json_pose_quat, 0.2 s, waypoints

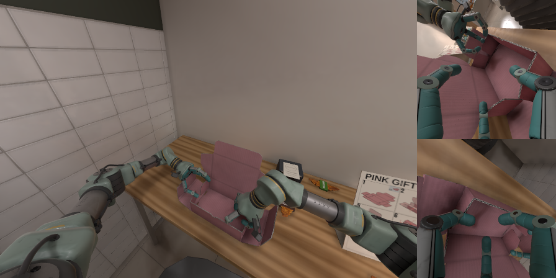R 425 51 887, 2 37 -93, 17 91 37, 45, tips 0 -30 131, 27 16 133, -27 15 132. L 506 223 907, -15 -93 -32, -83 30 -47, 97, tips 0 55 147, 51 -29 147, -45 -34 146. Base. Camera 108 35 1426, 79 32 -52, 38 -93 0
{"right": {"position": [0.425, 0.051, 0.887], "rotation": [0.007, -0.085, -0.978, -0.190], "gripper": 0.045, "thumb": [0.000, -0.030, 0.131], "index": [0.027, 0.016, 0.133], "middle": [-0.027, 0.015, 0.132]}, "left": {"position": [0.506, 0.223, 0.907], "rotation": [0.332, 0.348, -0.734, 0.479], "gripper": 0.097, "thumb": [0.000, 0.055, 0.147], "index": [0.051, -0.029, 0.147], "middle": [-0.045, -0.034, 0.146]}, "base": [0.000, 0.000, 0.000]}

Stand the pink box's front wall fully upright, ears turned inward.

{"right": {"position": [0.425, 0.051, 0.884], "rotation": [0.008, -0.085, -0.977, -0.193], "gripper": 0.048, "thumb": [0.000, -0.033, 0.134], "index": [0.027, 0.016, 0.132], "middle": [-0.026, 0.016, 0.132]}, "left": {"position": [0.503, 0.224, 0.900], "rotation": [0.334, 0.350, -0.732, 0.480], "gripper": 0.106, "thumb": [0.000, 0.062, 0.146], "middle": [-0.054, -0.030, 0.147]}}
